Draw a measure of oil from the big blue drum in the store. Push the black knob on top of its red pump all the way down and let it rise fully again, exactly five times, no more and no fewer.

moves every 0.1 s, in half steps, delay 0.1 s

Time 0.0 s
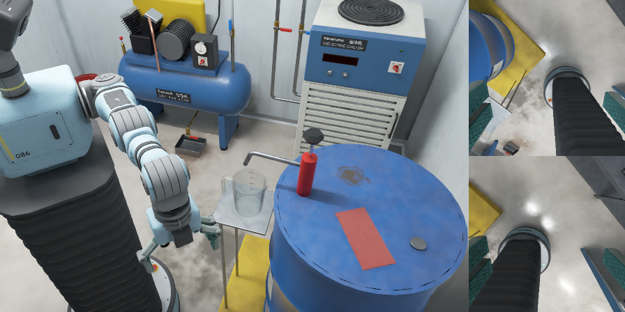C544 R377704299500600500411500454120e351665350 L471664348500600500411500454120e444625399

hold
L512502502496496503500
L533504506492492507500e526514511
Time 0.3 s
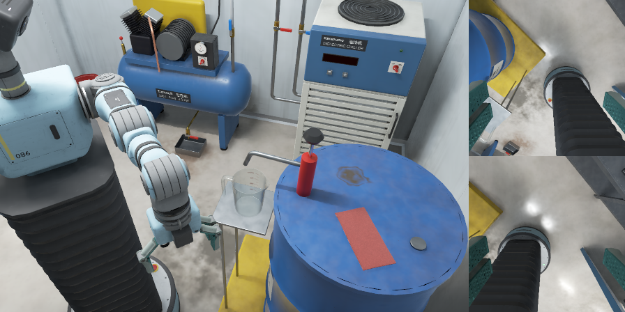C544 R377704299500600500411500454120e351665350 L472665349499600499412499453120e445625400

L558508515485486510500e547534518
L583510523477480513500e563544527
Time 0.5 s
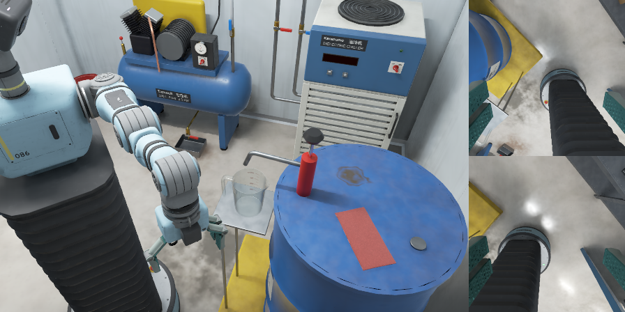C544 R377704299500600500411500454120e351665350 L477665350496600494414493449120e450628401

L595514530473478513500
L600512537471478512492
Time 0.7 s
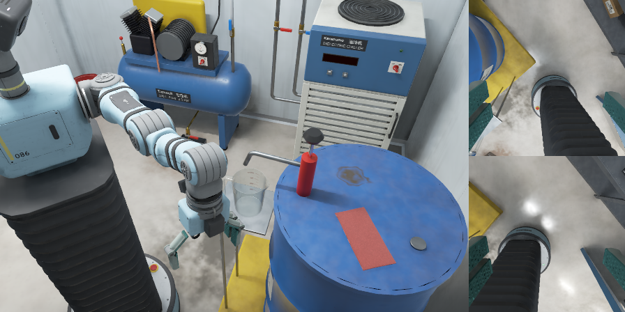C544 R377704299500600500411500454120e351665350 L487667353492598484419484443120e457633405

L598510545468480508500
L592508553469484504478
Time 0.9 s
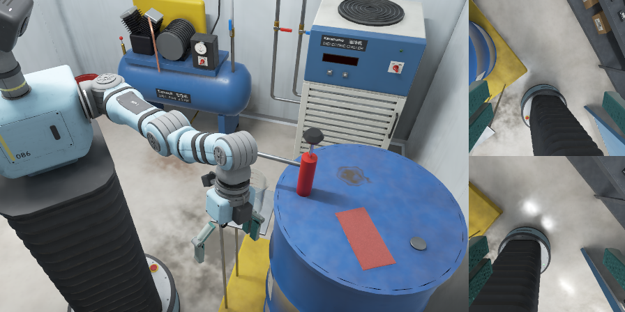C544 R377704299500600500411500454120e351665350 L498668358489595472425474440112e465639411

L583506562471486498500
L577504573473490495476
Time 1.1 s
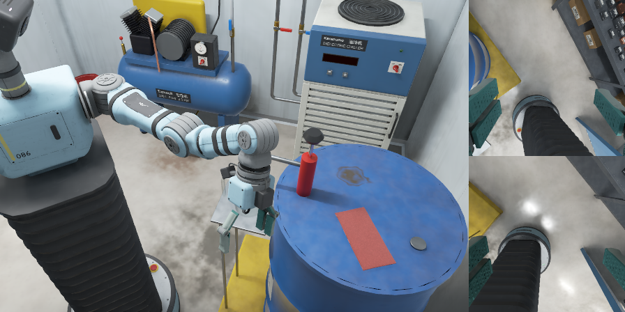C544 R377704299500600500411500454120e351665350 L507668364491592461428467439097e471646418

L569502579476494490500
L562500587478494486476
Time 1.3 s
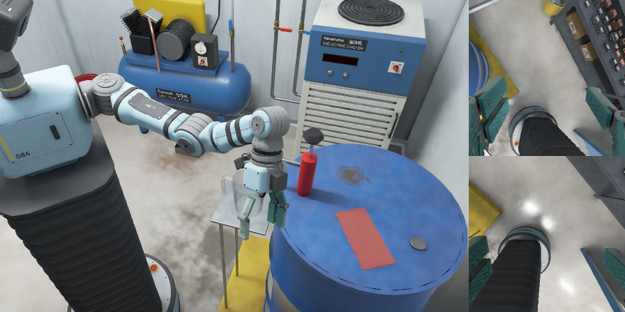C544 R377704299500600500411500454120e351665350 L515668372496588452428464441081e476653427

L556498595480496483500
L548494598483498480477
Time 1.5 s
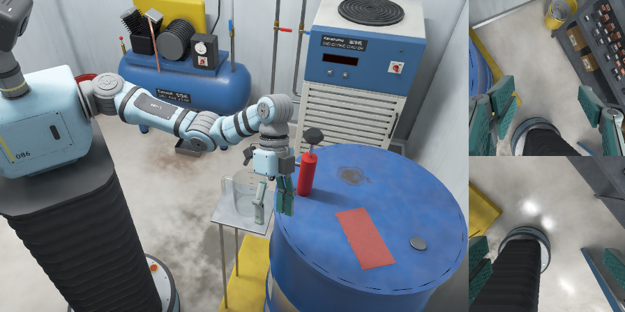C544 R377704299500600500411500454120e351665350 L521668382503584446427465442066e481659439

L541490601489498478500
L536488603493498478477
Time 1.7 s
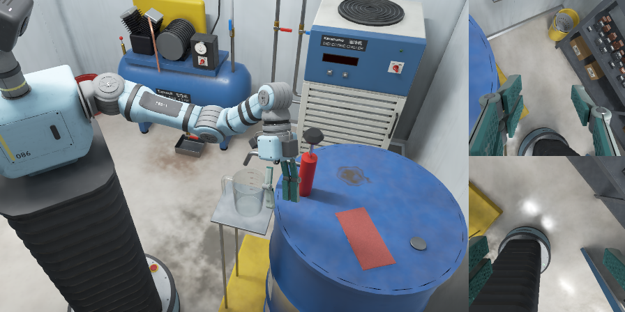C544 R377704299500600500411500454120e351665350 L526667393510581442424468443050e483661452

L531486605497496480500
L528482605502494483476
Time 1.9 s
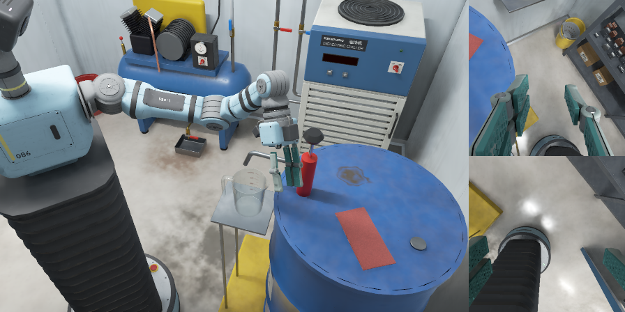C544 R377704299500600500411500454120e351665350 L529666404518579441423474442035e484660467

L528476605510490485500
L531474607515484488480
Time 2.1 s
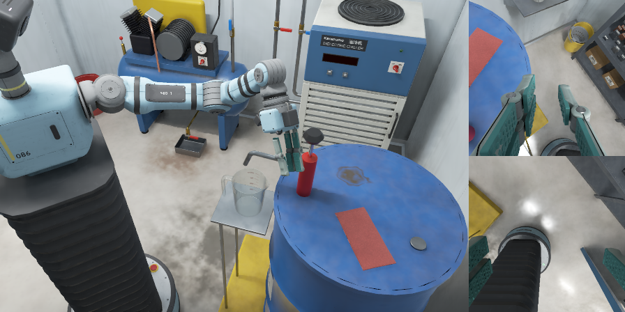C544 R377704299500600500411500454120e351665350 L532663415525579444424480438018e483655480

L529478595517482493500e468382599
L524478574520482497500
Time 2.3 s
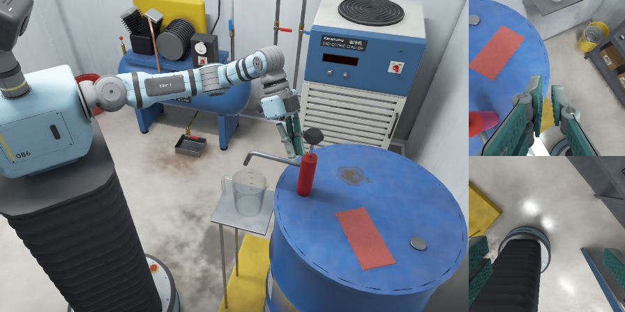C544 R377704299500600500411500454120e351665350 L536661426531581451428487432004e480643490

L520476556522482498495
L523480551522482498500
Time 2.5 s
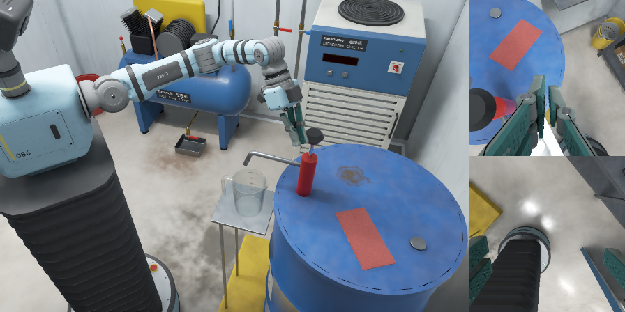C544 R377704300500600500411500454120e351665350 L538659432535585459432493427000e477631493

L525484547523480499500
L526488541525480500500
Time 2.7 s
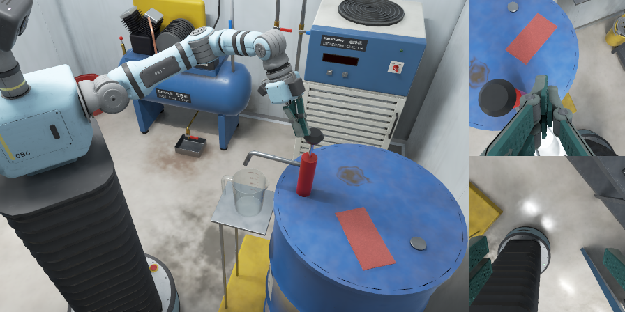C544 R377704299500600500411500454120e351665350 L541657437538587469438499422000e475624492

L524488535525482500500
L518490525521486500500
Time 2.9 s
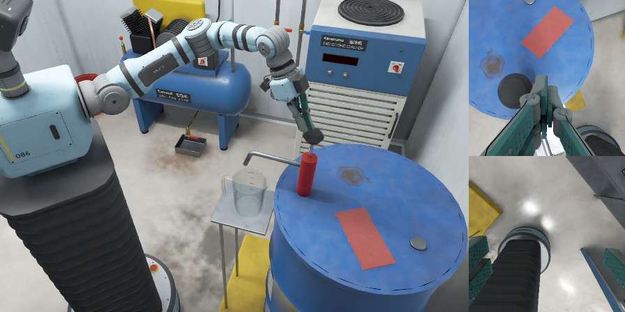C544 R377704299500600500411500454120e351665350 L544656441539590480443506418000e474617488

L511494517513490498500
L506496510505494498500
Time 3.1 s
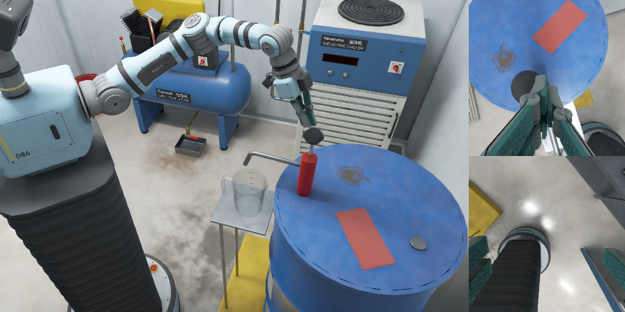C544 R377704299500600500411500454120e351665350 L545655443540591486446511416000e474615485

L501498503503498499500
hold
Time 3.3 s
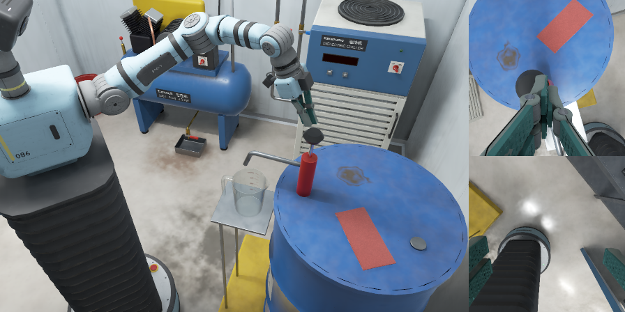C544 R377704299500600500411500454120e351665350 L545655443540591487447512416000e474614485

hold
L519514508
